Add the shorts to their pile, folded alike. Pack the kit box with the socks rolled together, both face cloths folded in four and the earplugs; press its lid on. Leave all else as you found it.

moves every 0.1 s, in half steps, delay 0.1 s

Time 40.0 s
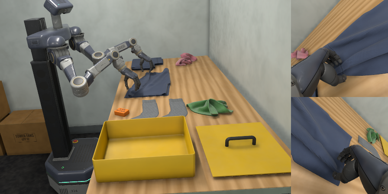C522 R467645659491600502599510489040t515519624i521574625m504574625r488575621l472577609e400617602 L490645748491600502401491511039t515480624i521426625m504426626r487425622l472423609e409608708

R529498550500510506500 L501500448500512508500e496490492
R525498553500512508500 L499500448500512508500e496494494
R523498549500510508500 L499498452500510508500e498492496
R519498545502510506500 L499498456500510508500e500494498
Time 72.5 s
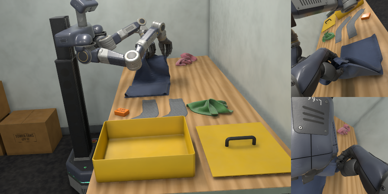C522 R522607705500600500539500592000t517551619i522560626m503556625r487551622l472553609e474593628 L494607705500600500464500593004t516459622i521439625m504439625r487443622l472442609e431578688

R497484448 L495484448e482512493
R499494446t504528482l500499500 L495494448e480512493
R499502446r500499500 L495504446
R499510446i496472488e480508465 L495510444
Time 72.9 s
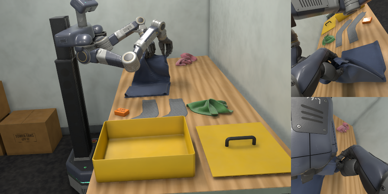C522 R522604693500600500539500592000t517551620i523560626m502554625r487550622l472552609e471593621 L493605693500600500464500593004t516459622i521439625m504439625r487443622l472442609e426580686

R499514444i496472487 L495514444
R499520444m502489495 L495518444
R499524446t504529481 L495524446
R499524448 L497526448
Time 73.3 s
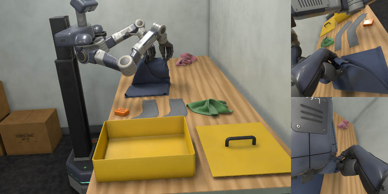C522 R522608680500600500539500592000t517550620i522560627m502553625r487549622l472552609e466596613 L493608680500600500464500593004t516459622i521439625m504439625r487443622l472442609e420582684

R499526450 L497526450
R499528454i497471486 L495528452i499512496e482508497
R499528456 L495530456e488512499
R498532458l500499500 L496532458e488514499
